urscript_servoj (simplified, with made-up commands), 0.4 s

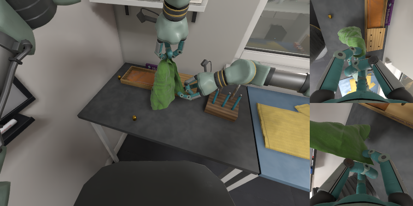R joints 91 53 -101 104 -69 35 -49, 545 -119 163, 27 77 -58, -20 -54 -82, 18, tips 0 28 103, 10 6 146, -10 6 147. L joints 121 2 -100 79 -112 103 53, 552 -49 326, 37 5 -93, 91 17 37, 14, tips 0 -29 102, 8 -3 146, -8 -3 146. Torso joints 290. Base. Head -1 47. Camera 106 -3 565, 68 -1 -74, -1 -100 0
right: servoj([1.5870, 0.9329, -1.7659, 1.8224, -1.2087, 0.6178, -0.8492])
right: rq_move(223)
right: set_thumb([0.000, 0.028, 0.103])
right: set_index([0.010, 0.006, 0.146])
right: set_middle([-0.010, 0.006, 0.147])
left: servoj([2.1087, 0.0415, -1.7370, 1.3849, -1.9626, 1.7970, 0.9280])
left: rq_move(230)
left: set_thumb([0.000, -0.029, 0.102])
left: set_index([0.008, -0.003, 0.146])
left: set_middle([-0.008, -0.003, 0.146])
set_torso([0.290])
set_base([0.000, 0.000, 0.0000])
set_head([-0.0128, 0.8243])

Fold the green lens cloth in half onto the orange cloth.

right: rq_move(255)
right: set_index([0.004, 0.002, 0.144])
right: set_middle([-0.004, 0.003, 0.144])
left: rq_move(255)
left: set_thumb([0.000, -0.028, 0.102])
left: set_index([0.003, -0.003, 0.144])
left: set_middle([-0.003, -0.002, 0.144])
